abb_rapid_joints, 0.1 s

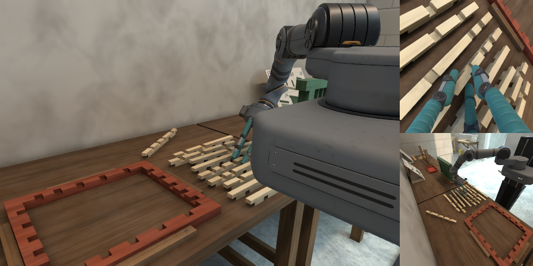R joints 45 -1 85 56 -125 -88 143, 498 -233 31, -2 67 -74, -2 74 67, 31. Torso joints 843. Base. Camera -57 446 397, 71 -64 -31, -67 -75 1
MoveAbsJ [44.7,-0.8,85.2,56.0,-125.1,-88.1,143.4], vmax, fine, tool0;
g_MoveTo 31.4;
Set_torso [843.0];
Set_base [0.0,0.0,0.0];

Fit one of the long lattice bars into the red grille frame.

MoveAbsJ [44.6,-0.8,84.9,56.4,-125.5,-87.5,143.2], vmax, fine, tool0;
g_MoveTo 20.4;
Set_base [0.0,-0.1,0.0];
